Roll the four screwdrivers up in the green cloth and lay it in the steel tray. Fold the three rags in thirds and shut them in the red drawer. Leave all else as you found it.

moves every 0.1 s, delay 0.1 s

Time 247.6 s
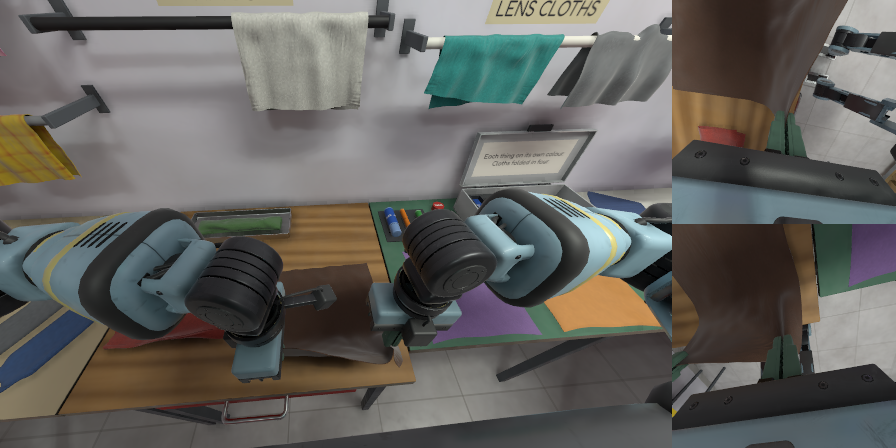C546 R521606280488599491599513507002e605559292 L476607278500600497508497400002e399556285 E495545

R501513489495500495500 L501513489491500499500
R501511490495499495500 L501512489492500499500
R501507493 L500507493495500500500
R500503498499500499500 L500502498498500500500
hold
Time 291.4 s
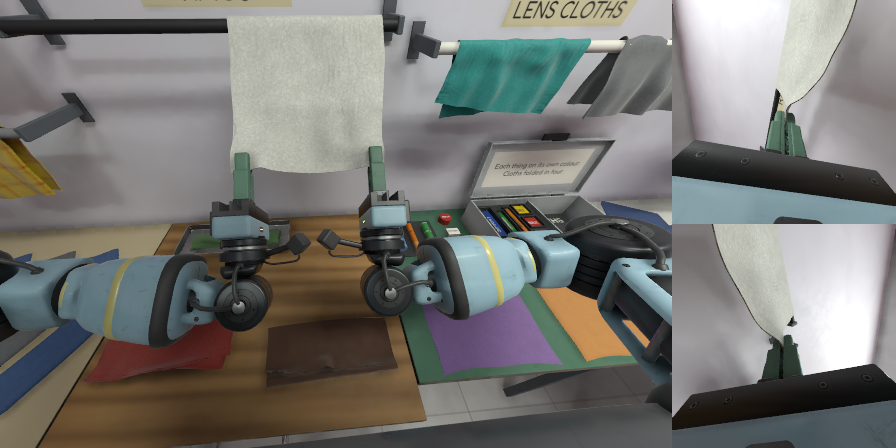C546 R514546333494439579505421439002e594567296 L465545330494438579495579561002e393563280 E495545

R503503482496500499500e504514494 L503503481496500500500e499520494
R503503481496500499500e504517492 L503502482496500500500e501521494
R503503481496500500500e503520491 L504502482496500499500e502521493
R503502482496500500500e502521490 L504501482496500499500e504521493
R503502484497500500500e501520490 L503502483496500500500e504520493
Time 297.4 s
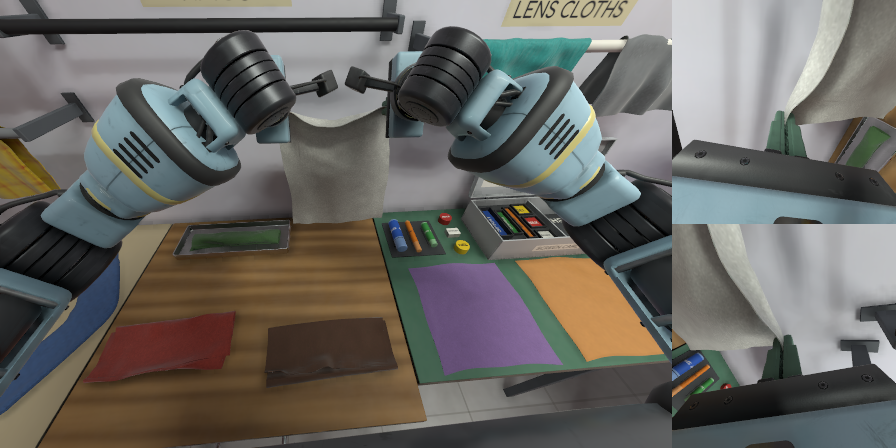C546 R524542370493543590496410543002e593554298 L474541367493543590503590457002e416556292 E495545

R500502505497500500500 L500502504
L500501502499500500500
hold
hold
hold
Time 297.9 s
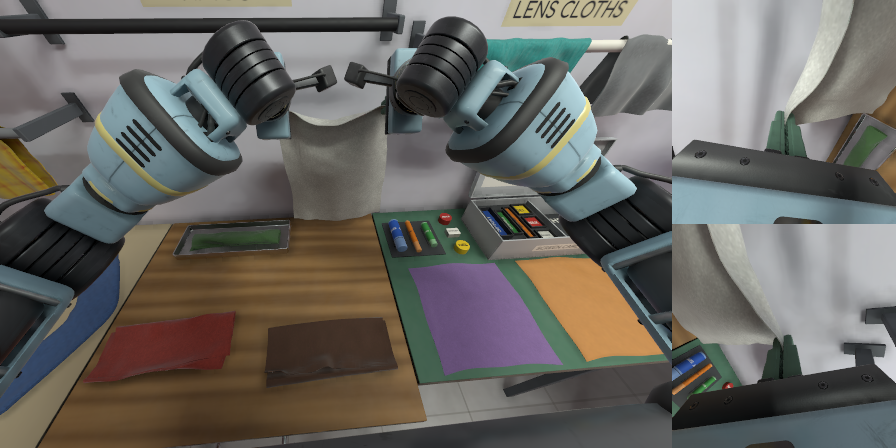C546 R524542371493545589496411545002e593554299 L474542368493545589504589455002e417555292 E495545

hold
R500499500 L500499500
hold
Re499502502 L500499500e501501502
Re498505504 Le502505504
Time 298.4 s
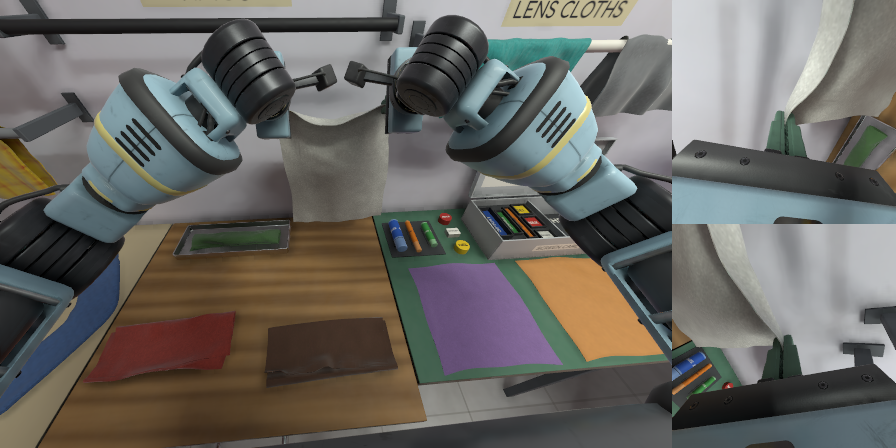C546 R524542371493545589496411545002e593553299 L474541368493545589503589455002e417555292 E495545

R500500500e497508505 Le503507505
Re496507505 Le503506505
R500497499e496507505 Le503506505
Re496508505 Le504507505
Re496508505 Le504507505
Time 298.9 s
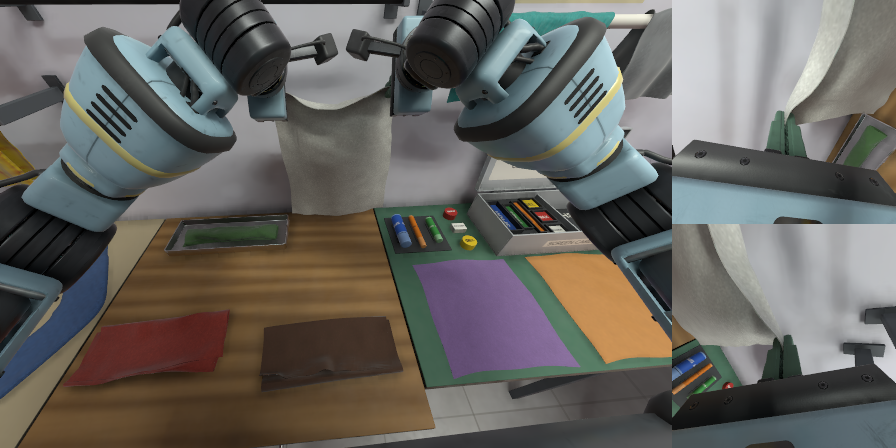C546 R524533368493545589496411545002e591548298 L474532365493545589503589455002e418549291 E495545

Re495509505 L500499500e505508505
R500500500e495509505 Le505508505
Re495508504 L500499500e505507504
R500500500e496507504 Le504506503
Re496506503 L500500500e503505503
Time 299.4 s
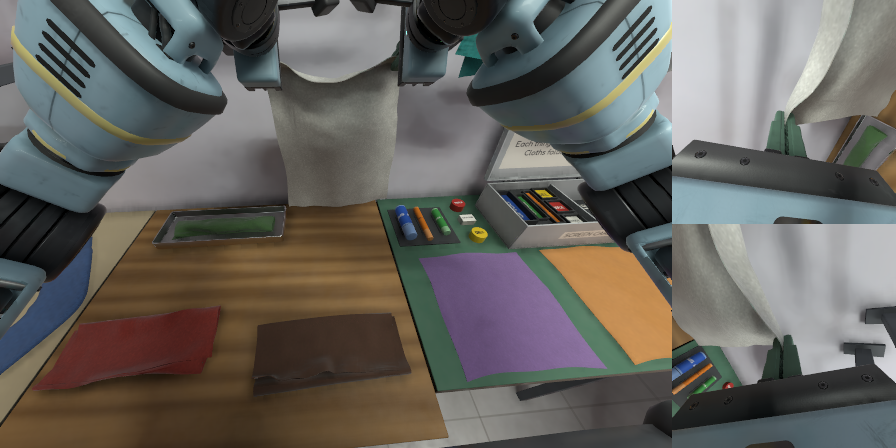C546 R524521365493545589496411545002e589542297 L475521362493545589503589455002e421542290 E495545

R500501500e497506502 Le503504503
Re499502501 L500500500
R500501500 L500501500
hold
hold
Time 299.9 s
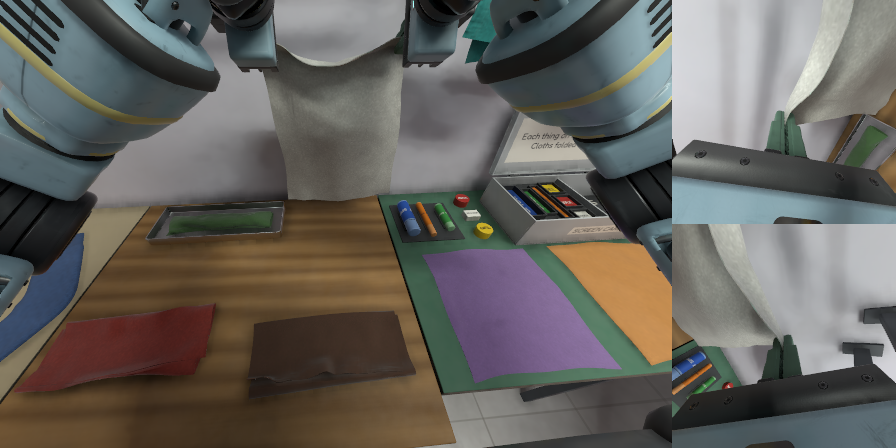C546 R524517364493545589496411545002e588538297 L475516361493545589503589455002e422539290 E495545

hold
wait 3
R500503500499500500500 L498503500499500500500
R499507500 L496507500
R498509500499500500500 L495508500499500500500
R498508500498500500500 L495509500498500500500
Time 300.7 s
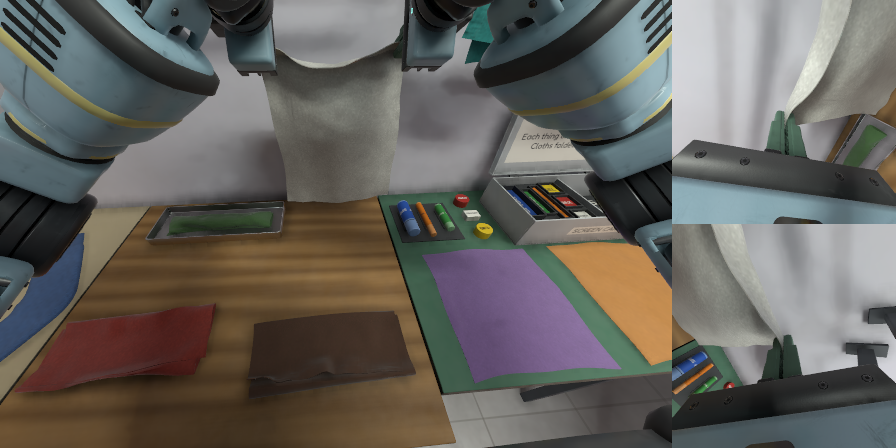C546 R524518364493546589496411546002e588539297 L474517361493546589503589454002e421540290 E495545

R499508500 L495509500
R499509500498500500500 L496509499498500500500
R499509500 L497509499
R499509500498500500500 L498509500498500500500
R500510500 L498510500498500500500
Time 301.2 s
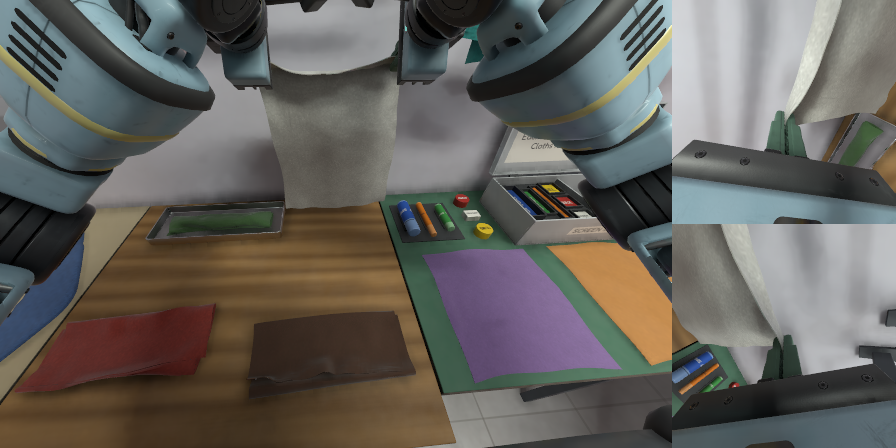C546 R523523364493548587496412548002e588542297 L472522361493548588503588452002e419543290 E495545

R500510500498500500500 L499510500498500500500
R500510498498500500500 L500510498498500500500
R500510496498500500500 L500510496498500500500
R501511492498500500500 L500511492497500500500
R501511490497500499500 L501511490497500499500
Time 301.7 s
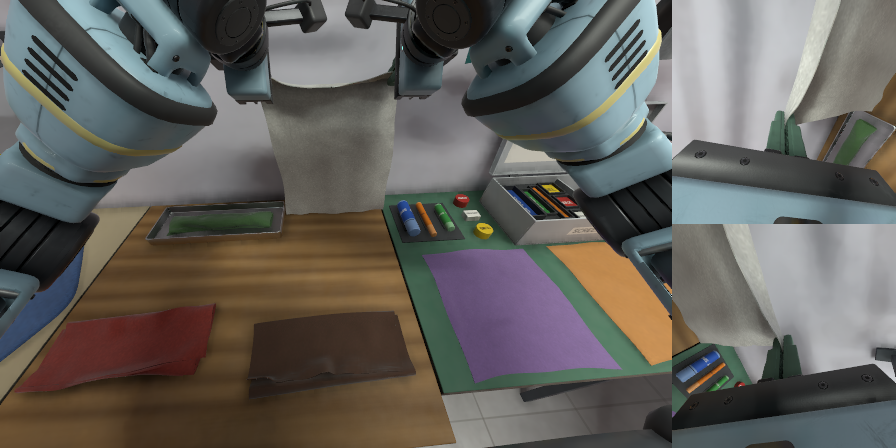C546 R523529362493551586496414551002e589545297 L471528359494551586503586449002e418547289 E495545

R501510488497500499500 L501510488497500499500
R501510487497500500500 L501510487497499500500
R501509486497500500500 L501509486497500500500
R501508486496500500500 L502508486497500500500
R501507484496500499500 L501507484496500500500
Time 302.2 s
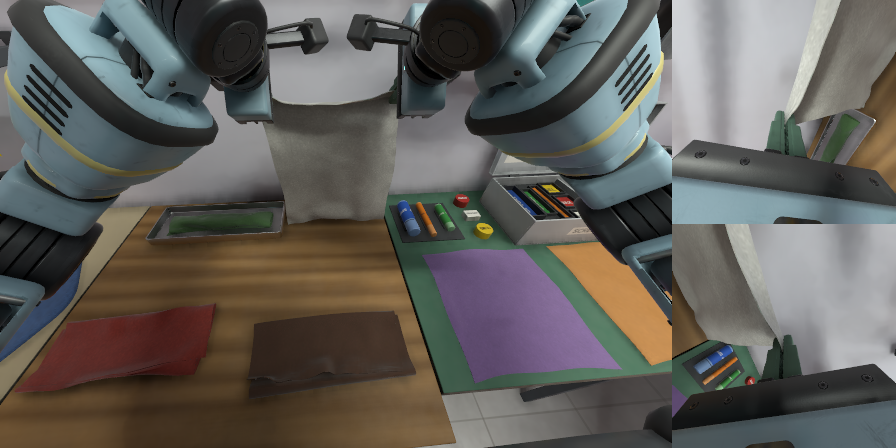C546 R524534356493555583496417555002e591547296 L472533353494555583504583445002e416550289 E495545

R502508482496500499500 L502507482496500500500e495499499
R502508482496500500500e506497498 L502508482496500499500e493493499
R501508482495500500500e509491497 L502508481495500499500e491491498
R501509481494501500500e510488497 L501510481494500500500e490490497
R501512480494500499500e510489496 L501512481494500500500e490489497
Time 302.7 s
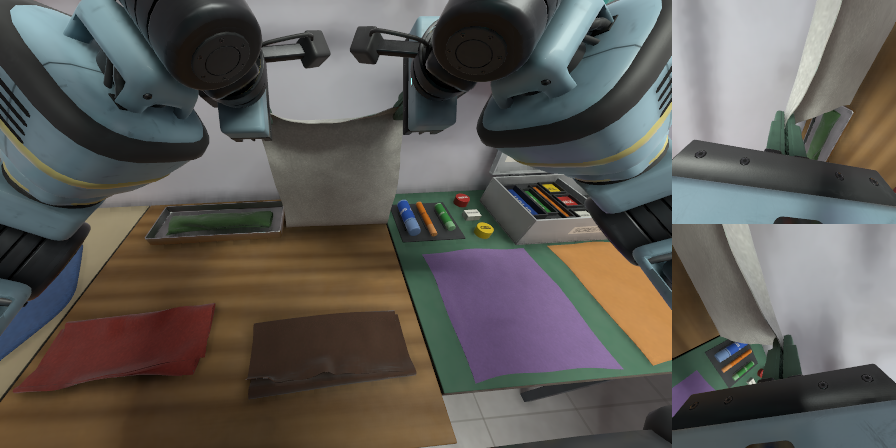C546 R525537347494561579495421561002e593546295 L472536344494561579504579439002e414548288 E495545

R502514480494500499500e510490496 L501514480493500499500e492492497
R502514480493500500500e510491496 L502514480493500499500e492493497
R502515480492500500500e509491496 L502516480493500500500e492492497
R501517479492500499500e509491496 L502516479492500500500e492492497
R501517480492500499500e508490495 L502516479491500499500e494494498
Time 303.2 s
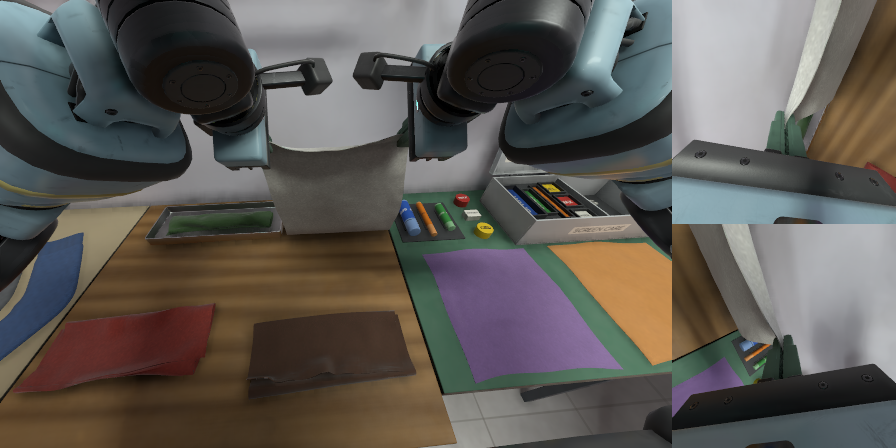C546 R525545336494570571495428570002e599540293 L473544333495569572505572431002e409543287 E495545

R501517480491500500500e508490495 L501517480491500499500e493493497
R502517480491500500500e508491495 L502518480491500499500e493493497
R501517479490500499500e508490496 L502517479490500499500e494492497
R501518479489500499500e507491497 L502518479489500499500e494493497
R501518479489500499500e506492496 L501518479489500499500e494494497
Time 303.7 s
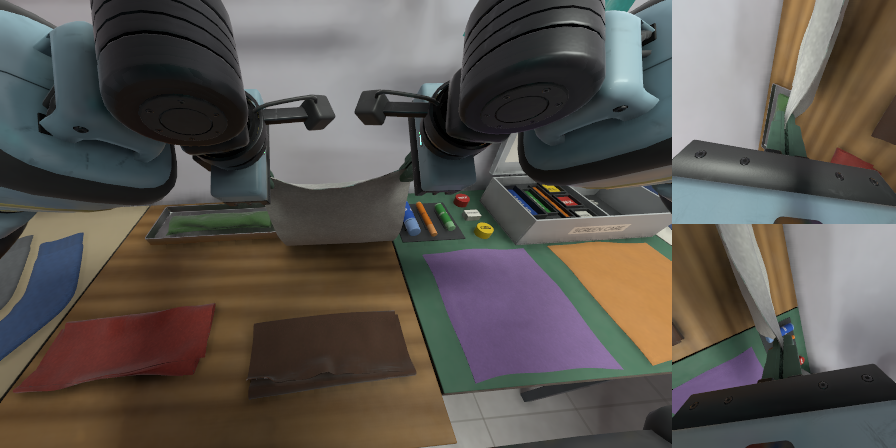C546 R526554325495580560494440580002e603535290 L474553322496580560505560420002e406539285 E495545

R502519479489500499500e504492497 L502519479489500499500e497495498
R501519480488500500500e504494496 L502519480488500499500e495493497
R501519480488500500500e502500498 L502519480488500499500e494494497
R502518481488500499500e503503500 L502519481488500499500e495492497
R502519482489500499500 L502519482488500499500e495493497
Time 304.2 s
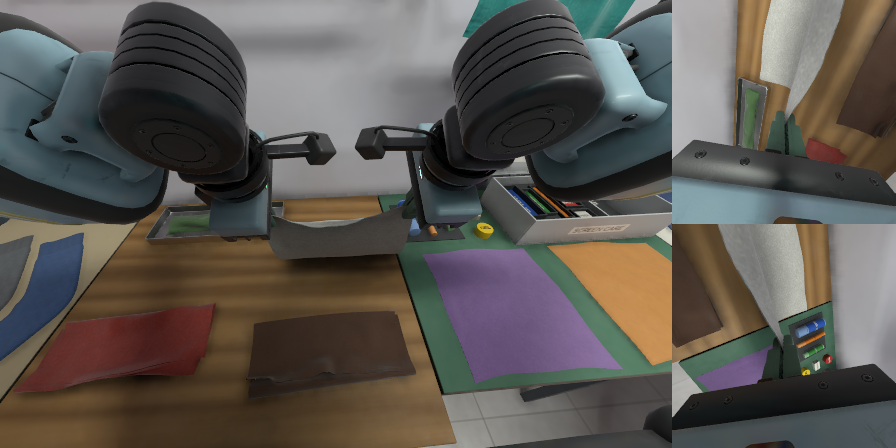C546 R527564314497591542493458590002e605532289 L475563311497591542506542410002e403536284 E495545

R501518483489500499500 L501517483489499499500e497495498
R501518484490500499500 L501518483490500499500e497497498
R501517485491500499500 L501518484491500499500e498502499
R501516486491500500500 L501515486492500499500e499506500
R501517486491500500500 L501517486491500499500e500511501
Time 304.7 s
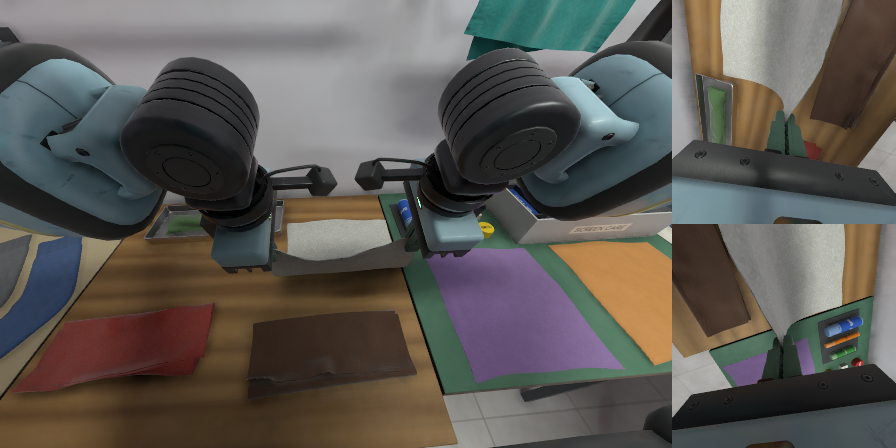C546 R528575304498597523493477597002e606537289 L476574301498597523507523403002e401534283 E495545

R501517486491500499500 L501517487491500499500e500511501
R501517487492499499500 L501517487492500499500
R501516488492499499500 L501516487492500499500
R501516488492500500500 L502515488492500500500
R501515489493500500500 L501515489493500500500
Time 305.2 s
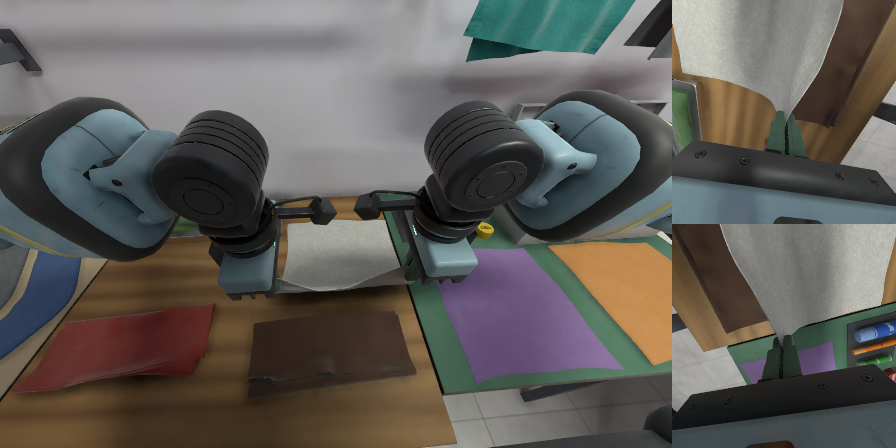C546 R528583298499600509492491599002e606541289 L476582295500600509507509401002e401539283 E495545

R501514491494500499500 L501515490493500499500
R500509495496500499500 L500509494
L500503498
hold
hold
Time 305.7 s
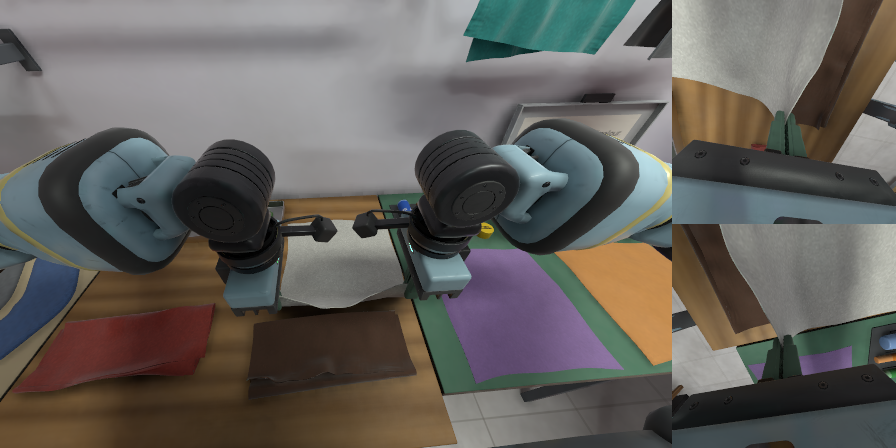C546 R529588294500600500492500600002e606545289 L476587291500600500508500400002e401544283 E495545

hold
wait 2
R502506501498500500500 L501506503498500500500
R503512503495500500500 L501512507495500500500
R503514505494500500500 L502514510494500500500
R503511507493500500500 L501511511494500499500
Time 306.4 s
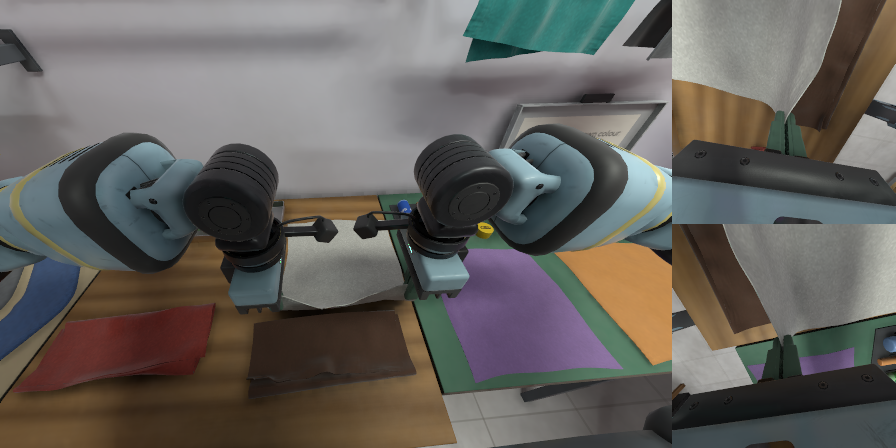C546 R529591295500600497492503600002e606547289 L477590292500600497508497400002e401545283 E495545

R503507511493500499500 L501507513493500499500
R502504515492500499500 L500504517492500499500
R500503519492500500500 L500503521492500499500
R500502523492501500500 L499503523492500499500
R500502524491500499500 L499503522491500500500
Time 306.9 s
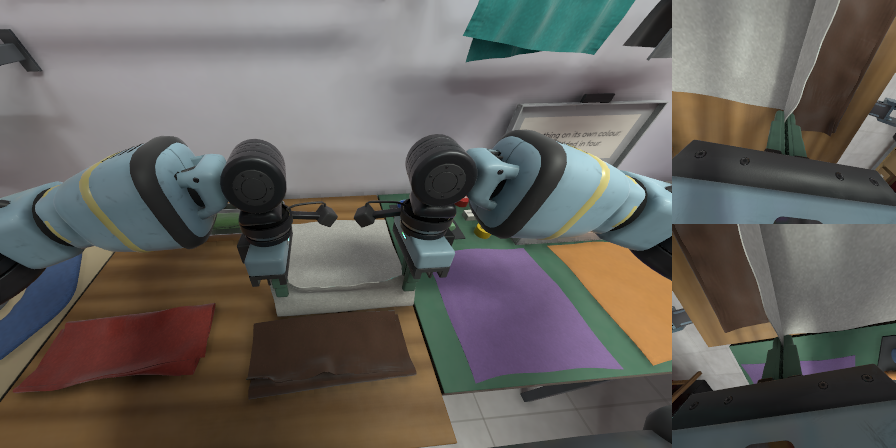C546 R530595301501599483492517598002e605550290 L477593300502599483507483402002e404549285 E495545

R500503523491500499500 L500504522491500500500e515500506
R500505521492500499500e485500507 L499505521492500499500
R499507519492500500500e487496506 L499506519492500499500
R499509518492500500500e487493506 L499509517492500500500
R500509517492500499500e484497507 L500511516492500500500e518501506
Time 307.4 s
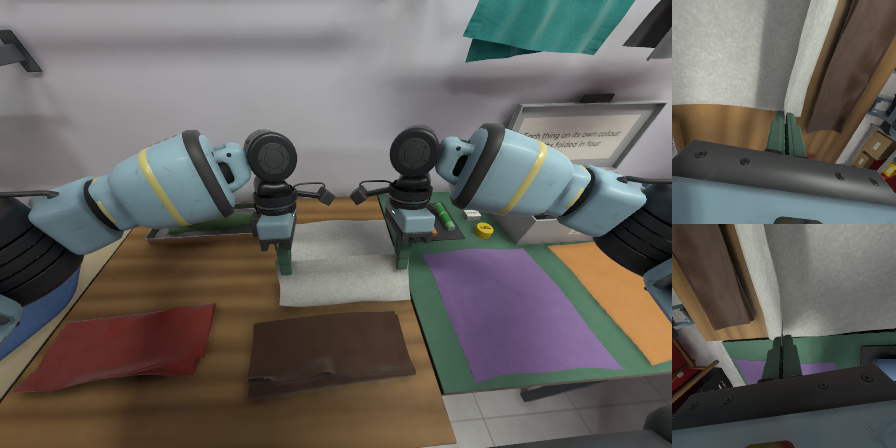C546 R530597313502595467493533594002e598550293 L477596312503595468507467406002e412551287 E495545

R500509515493500499500e484502506 L499510515493500499500e517497506
R499510513493500500500e485501505 L499509514494500499500e516498504
R499510511494500500500e485500505 L499509512495500500500
R500509511496500500500e488499504 L500510510495500500500
R500509509497500499500e489501503 L500510509496500500500
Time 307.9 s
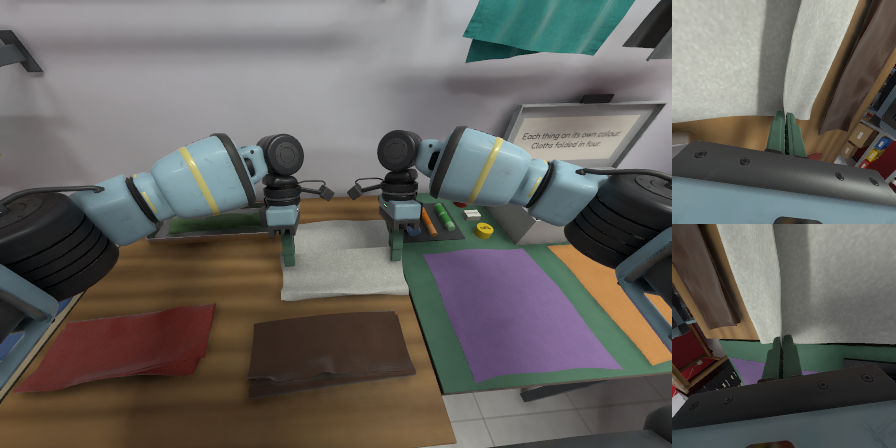C546 R530602321503589455493545589002e589550297 L477601320503590456506455411002e421551290 E495545

R500508508497500499500 L500509507497500500500
R500507506497500500500 L499506505498500500500
R500505504498500500510 L499505504498500500510
R500502502501500500500 L500502503500500500500
R500500501503500500507 L500500501502500500505
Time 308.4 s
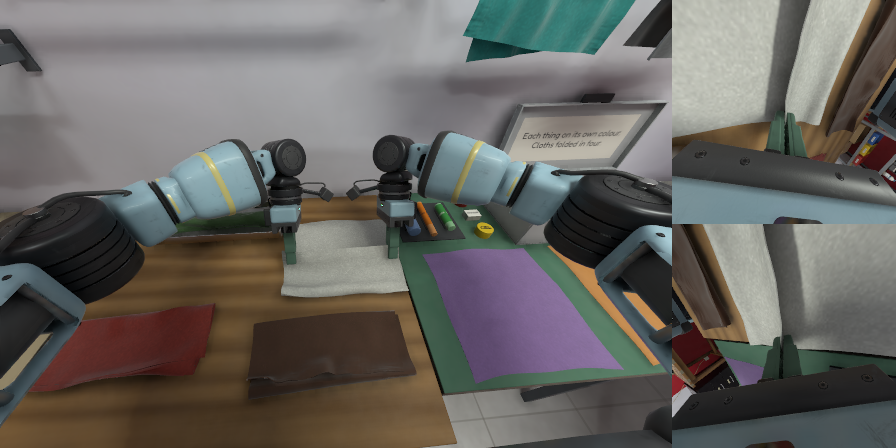C546 R530606325503587450493550586008e584551298 L477605323504587450506450413009e427553290 E495545

R500499500504500500500 L500499500505500500500
R500499501506500500500 L500500501506500500503
R500500502507500501500 L500500502507500501500
R500500503507500501505 L500500503508500501500
R500501505508500501500 L500501504508500501500
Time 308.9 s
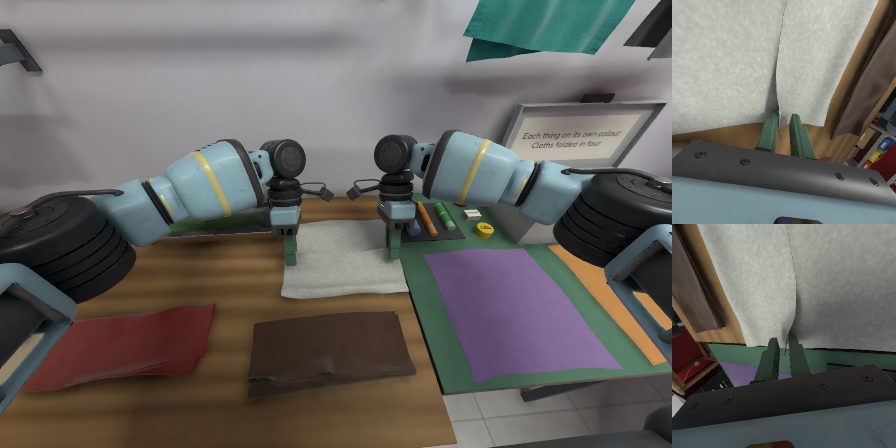C546 R530606325503591458493542590015e587550297 L477605324503591458506458409017e424553290 E495545

R499501506510500501500 L499501506509500501503
R499502507510500500500 L499501507510500501500
R500501507511500500500 L499501508511500500500
R500502507512500501500 L499502508511500500500
R500502508512500501500e510494496 L499502508512500501500e490493498
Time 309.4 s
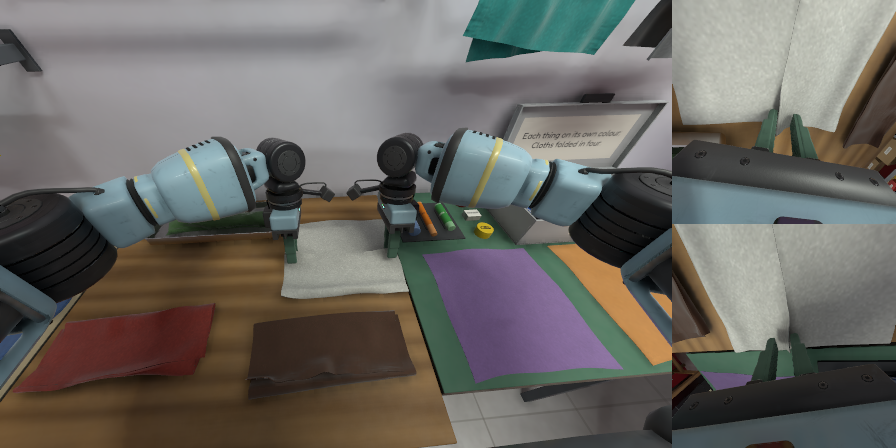C546 R530607329502597475492525596020e591549296 L476606327502597475507475404020e419551289 E495545

R499502509513500501500 L500501508513500501500
R499501509513500501500 L500501509513500501500
R499501509510500501500 L499501510511500501500
R500500511507501501504 L499500511507500501503
R499499513504500500500 L499499512
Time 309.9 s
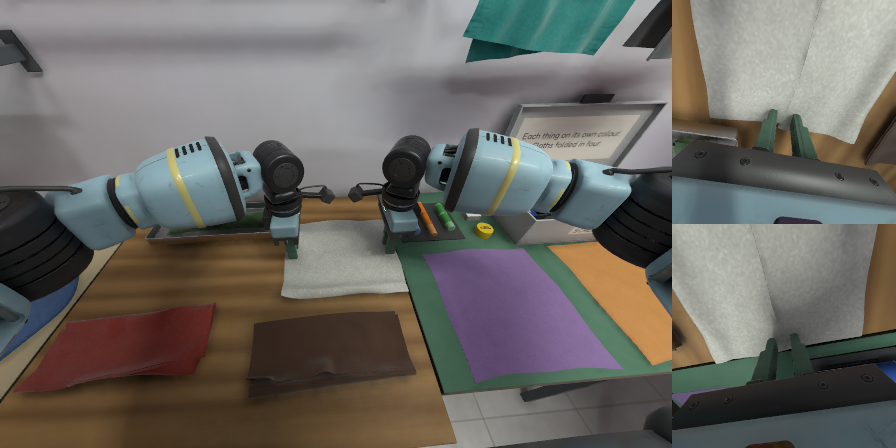C546 R529608333500600497492503600020e596547294 L476607332500600497507497400020e414549288 E495545

R498496514501500500507 L499497513501500500511
R497492516500500500500 L499493515
R497489517500500500510 L499489517500500500509
R497487518 L499487518
R497487518 L499487518
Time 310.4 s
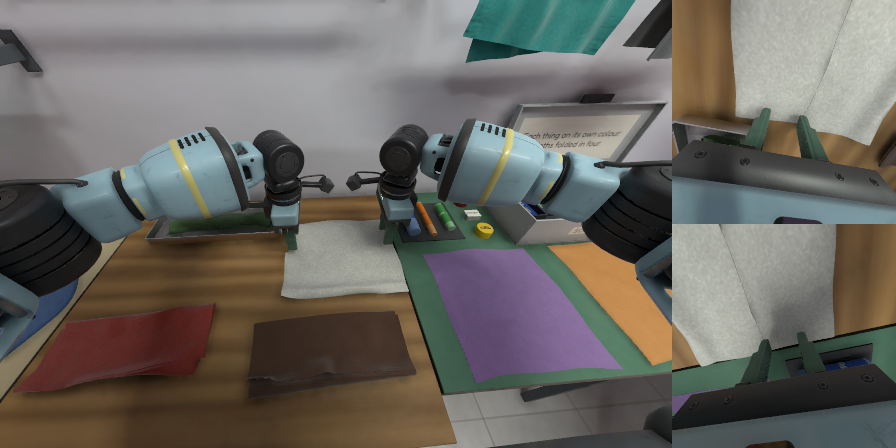C546 R528604342500600500492500600040e591545296 L476603341500600500507500400040e419547290 E495545

R497491512 L500491511
L500496504
hold
hold
R500505506500500500503 L500505505501500500503
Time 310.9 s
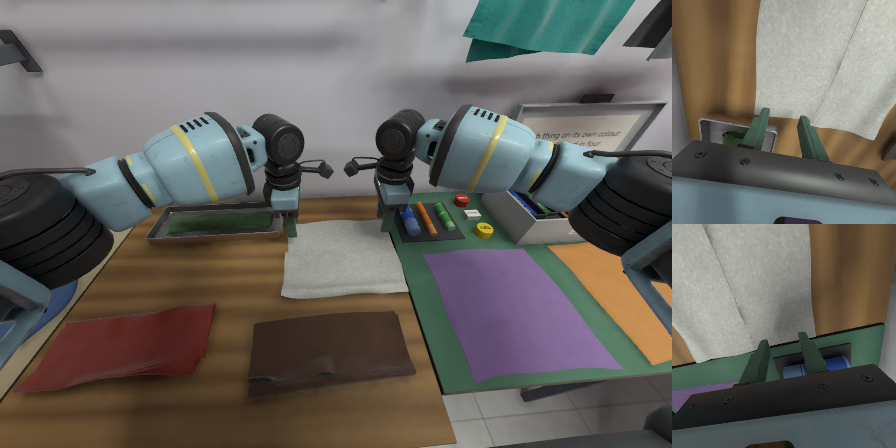C546 R527601346500600500492500600040e588544297 L475600345500600500507500400040e421546290 E495545

R500509512 L501510509501500500504
R499511512 L501511510500500500500
R499510509 L501509507
R500509505e496501501 L500508504
R500507503 L500508502
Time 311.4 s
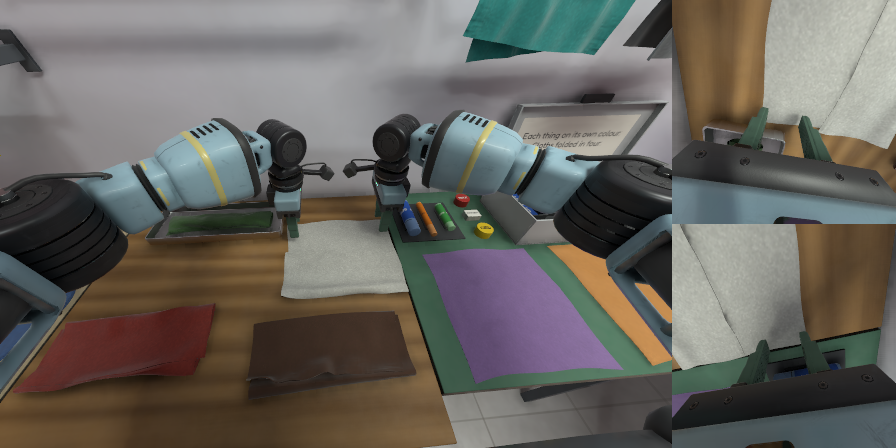C546 R527605351500600499492501600043e585547298 L476604348500600500507500400044e425548291 E495545

R500506501 L500508501
R500507500 L500506501
L500503501
L500501500
hold
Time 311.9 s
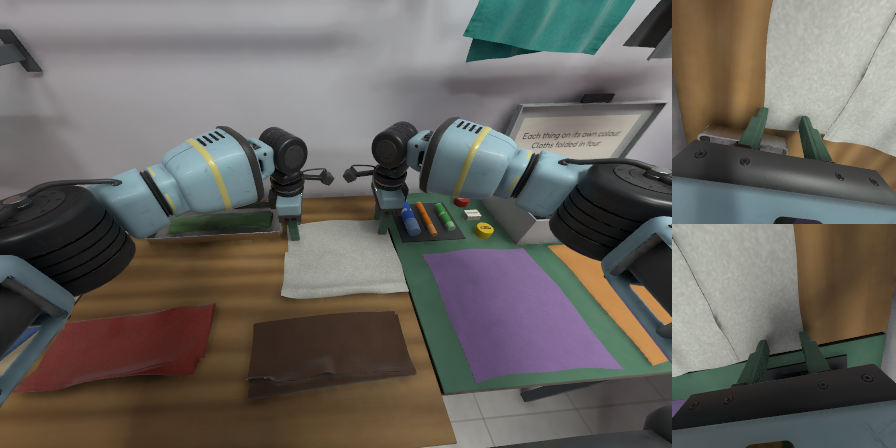C546 R527608351500600500492500600043e584547298 L476607349500600500507500400044e426550291 E495545

L500500500
hold
R500502500 L500501500
R500503500 L500503500
R500504500 L500504500e500498500
R500504501 L500504500
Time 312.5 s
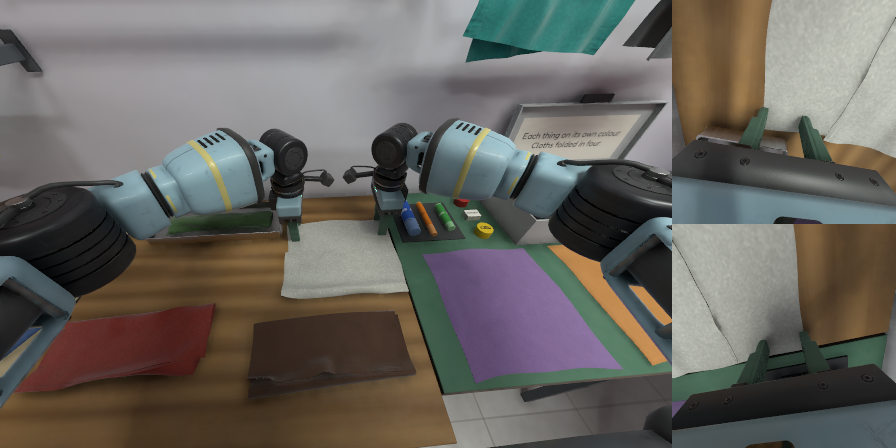C546 R527609351500600500492500600043e584548298 L476608349500600500507500400044e425550291 E495545

hold
R500501500
hold
hold
R500502500
hold
R500502500
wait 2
R500502500500500500492 L500503500499500500490
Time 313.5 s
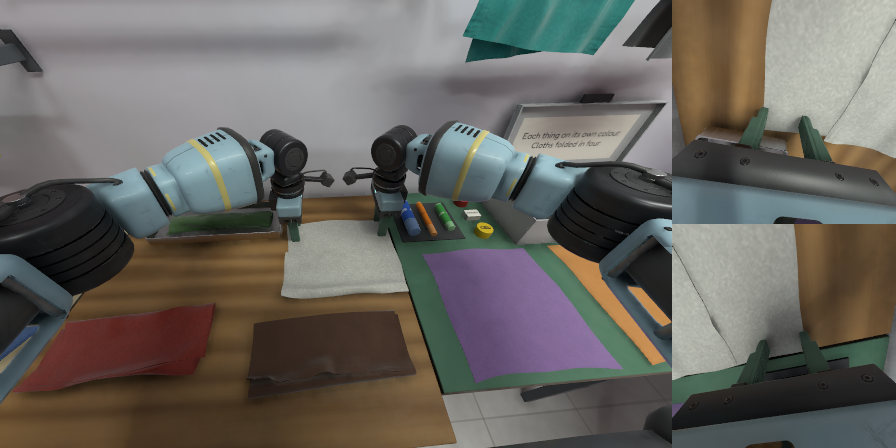C546 R527610352500600500492500600044e584548298 L476608349500600501507501400044e425549291 E495545

L500503500499500500490
L500503500500500500490
L500503499500500500503
R500502501500500500493 L500503499499500500503
hold
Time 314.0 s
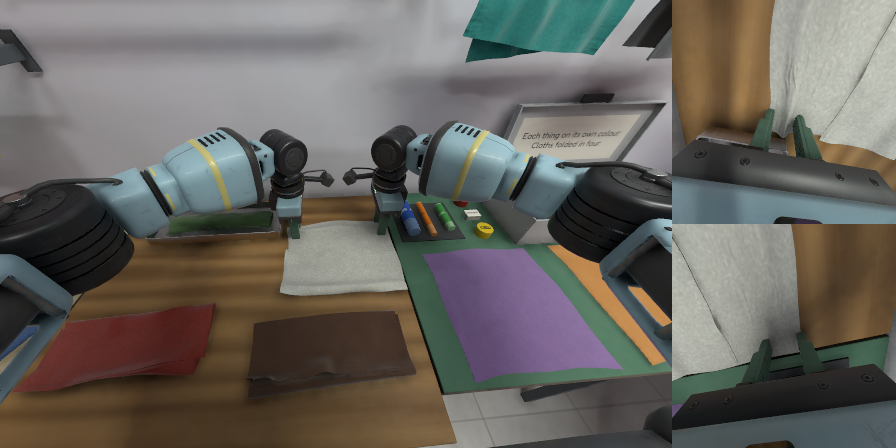C546 R527610352500600500492500600036e584548298 L476608349500600501507501400029e425549291 E495545

hold
L500503500500500500500
hold
hold
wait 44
R500502500500500500493 L500503500499500500490
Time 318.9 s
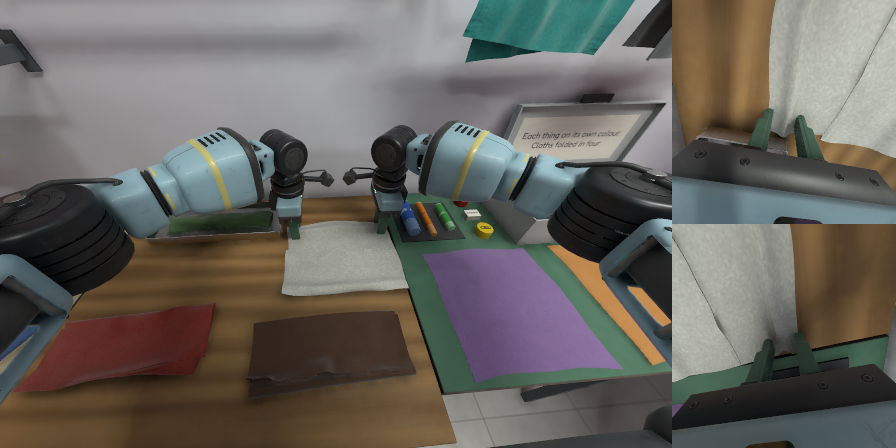C546 R527610352500600500492500600029e584548298 L476608349500600500507500400030e426549291 E495545

L500503500499500500490
L500503500500500500490
L500503499
R501502500500500500492 L500503499500500500494
hold
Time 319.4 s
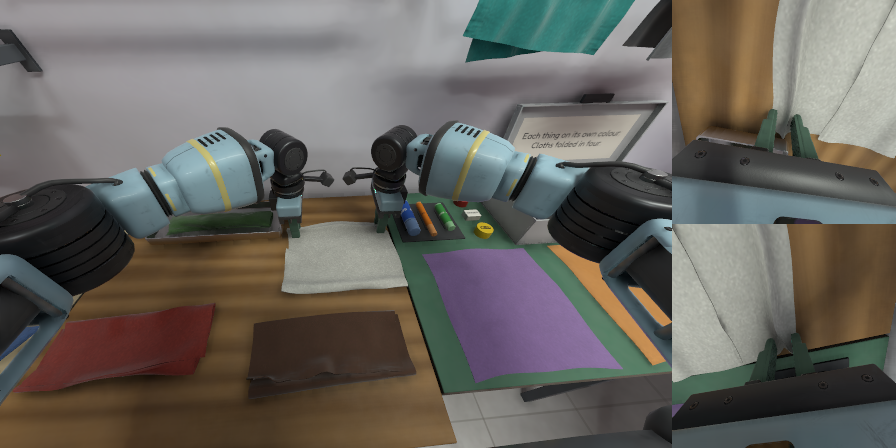C546 R527610352499600500492500600022e584548298 L476608349500600501507501400020e425549291 E495545

hold
hold
R500502501500500500495 L500503500499500500494
hold
hold
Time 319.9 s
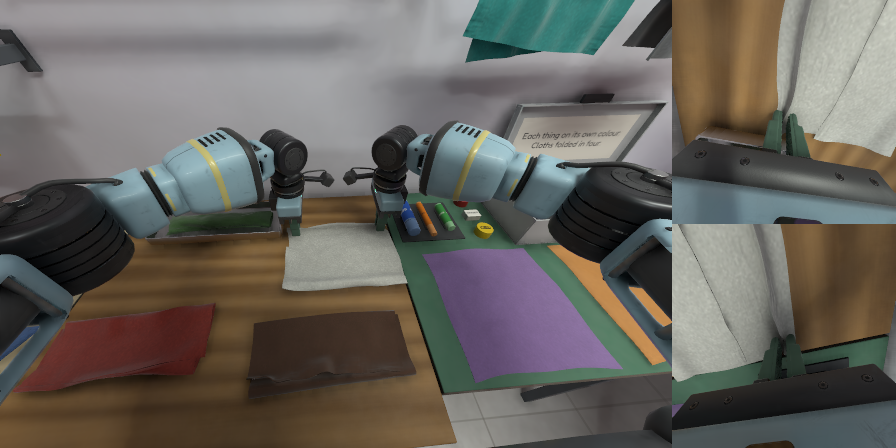C546 R527610352499600501492499600009e584548298 L476608349500600500507500400008e426549291 E495545

hold
R501502500499500499495 L500503500500500500495
hold
R500503500500500500500
hold
hold
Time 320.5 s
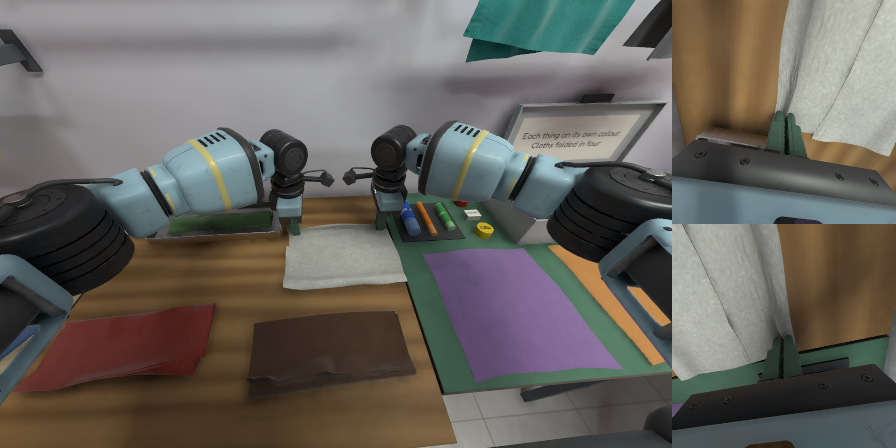C546 R527610352499600500492500600003e584548298 L476608349500600500507500400002e426549291 E495545

R501503500500500500490
hold
hold
R501497500501500499500 L500498499501500500500
R501491498502500500500 L500493498502500501500
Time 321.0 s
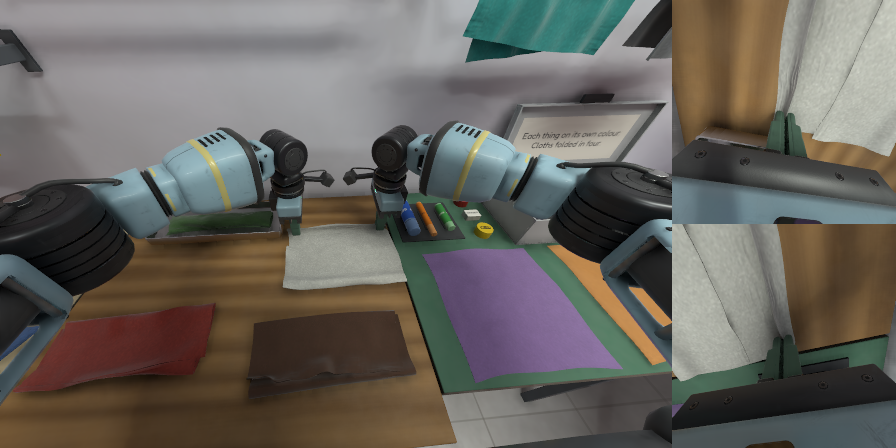C546 R527610352499600501492499600002e584548298 L476608349500600500507500400002e426549291 E495545

R501487497504501500500 L500489497504500501500
R501486495505501500500 L500488495505500500500
R500488494505500500500 L500489494505500500500
R500489494505500500500 L500490494505500501500
R500490492506500501500 L501490492506500501500
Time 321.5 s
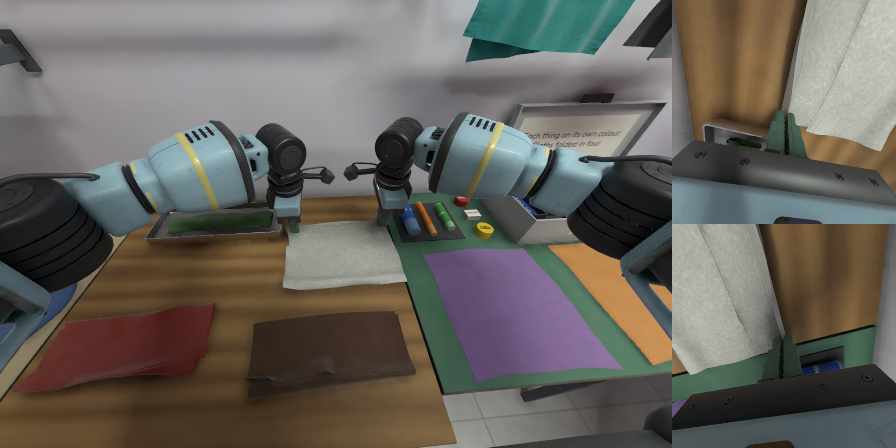C546 R527604349499600508493492599002e589545297 L476603347500600508507508401002e420546290 E495545

R501490490508500501500e515491495 L501491490507500501500
R501491487509500501500 L501491487509500500500
R502492485510500500500 L501492486510500500500
R501494485510500501500 L501494485510500501500
R501496485510500501500 L501496485509500501500e487492495
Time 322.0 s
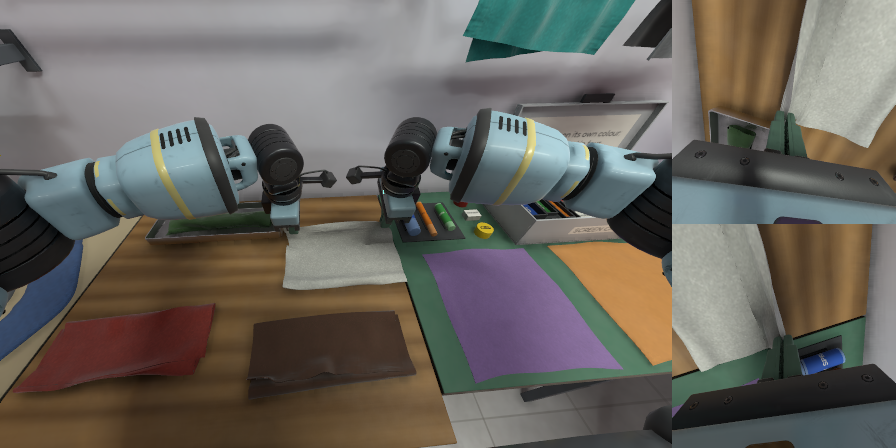C546 R527598343498597525493475597002e599542293 L477598340498597524507524403002e411543287 E495545

R501499485510500500500 L501498485509500501500
R501502485510500500500 L501501485510500501500
R502505485510500500500 L502504485510500501500
R502506486510500501500 L502506486510500501500
R502506487509500501500 L501506488509500501500
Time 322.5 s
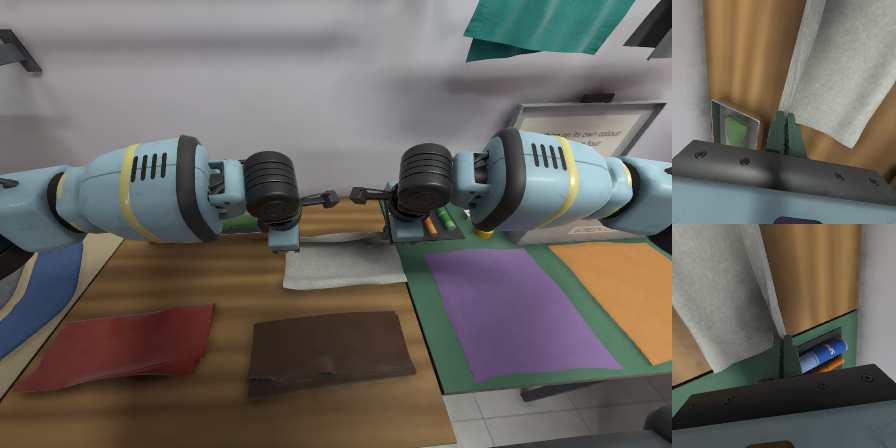C546 R528599334497591542493458590002e606543289 L477598332497591542507542409002e406541285 E495545

R501507489508500500500 L500506489508500501500
R501508491507500500500 L500507491506500501500
R501509493506500500500 L501508492506500501500
R501509494505500500500 L501509493505500501500
R500509495504500500500 L501509494504500500500
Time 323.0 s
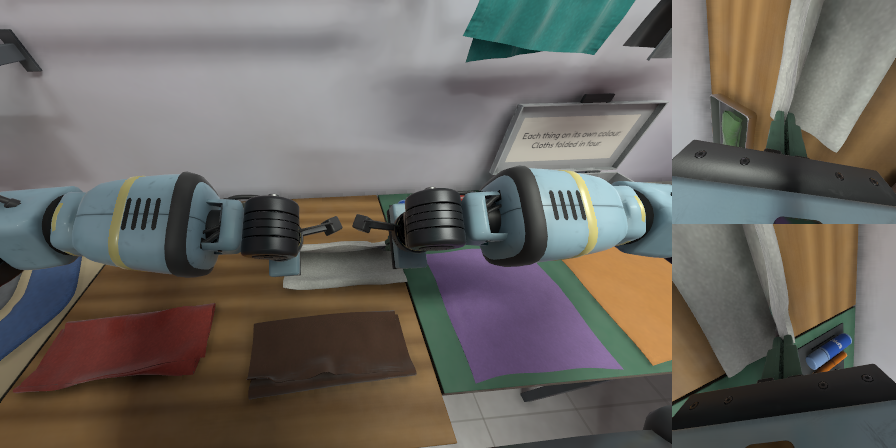C546 R529602329495585553493447584002e608546288 L477601327496585553506553415002e405543285 E495545

R500508496503500500500 L500507496503500500500
R500505497502500500510 L500505497502501500510
R500502498499500500500e500498500 L500502499499500500500
R500499500496500500509e499493501 L500499500496500500514
R500497501492500499500 L500497501492500499500
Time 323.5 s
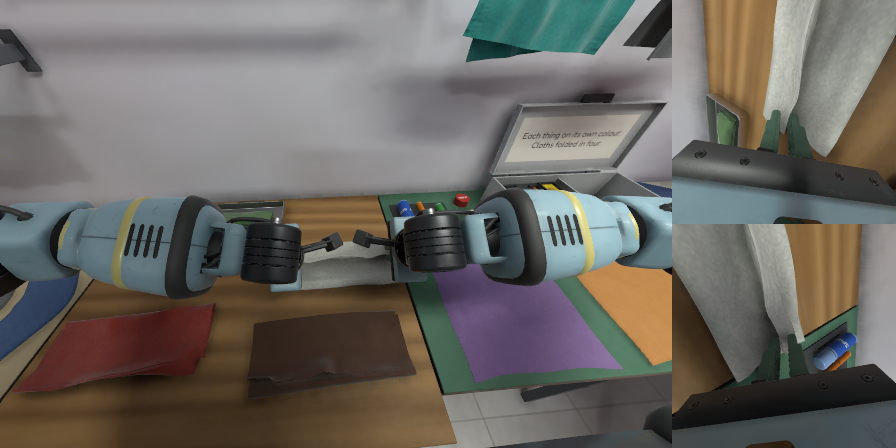C546 R529606327495583556494444582012e608548288 L478605325496583556506556417012e405546285 E495545

R500496501489500499515 L500497501489500499514
R499495501487500500500 L500496502488500499500
R500497500487500500517 L501497501487500499517e502494501
R500498499487500499500 L501497499486500499500
R500498497486500499520 L500498496486500499520
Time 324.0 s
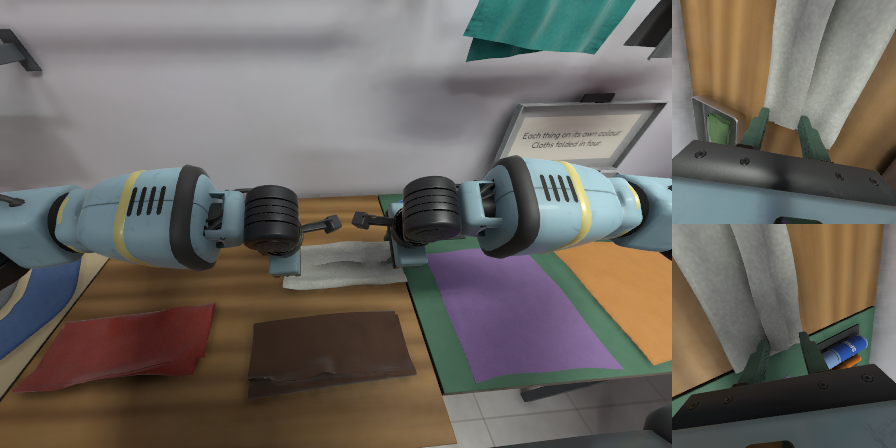C546 R529604328497593537493463593051e606544289 L478603326497593537507537407051e406543285 E495545

R500498494484500499500 L500499494485500499500
R500499492483500499519 L500499493484500498518
R500499491484500499500 L501499492484500498500
R500499492486500499507 L501500492486500499507
R500499493489500499500 L501500493489500499500
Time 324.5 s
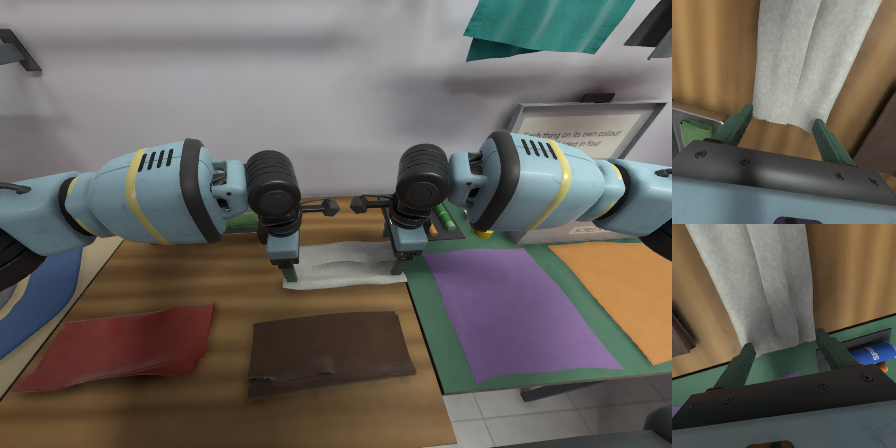C546 R529603325499599512493488599084e603543291 L478602323499599512507512401083e407544286 E495545

R501500495493500500500 L500500495493500499500
R500503498497500500500 L500502498
R500506500e500499500 L500505499
R500509500 L500508500
R500510500 L499510500
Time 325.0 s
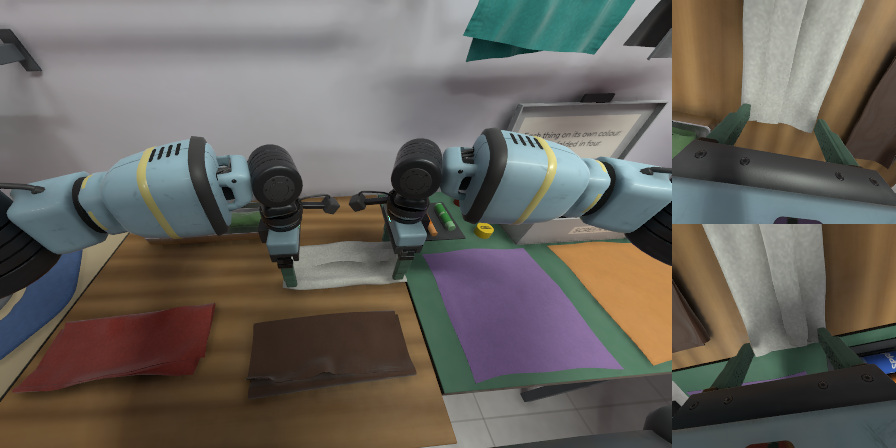C546 R529604323500600500492500600090e601544292 L478603320500600500507500400089e409546287 E495545

R500510500 L500509500
R500507500500500500497 L500506500500500500497e500499500
R500504499500500500505 L500503500
R500501498500500500490 L500501499500500500490
R501500497 L500501496499500500490
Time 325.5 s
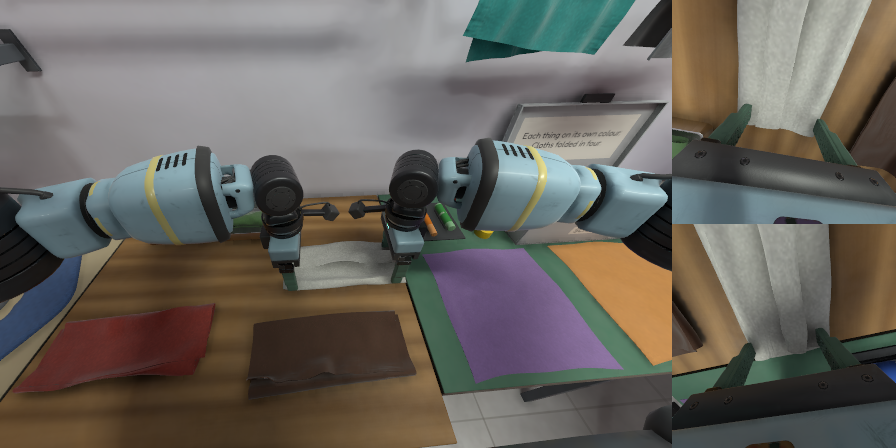C546 R529608322500600500492500600085e601546292 L478606320500600501507501400086e409546287 E495545

R501500496500500500490 L500501495499500500490
R501500495 L501500494
R500500494500500500490 L501500494500500500490
R500500493500500500490 L501500493500500500490
R501500492500500500490 L500500493500500500490
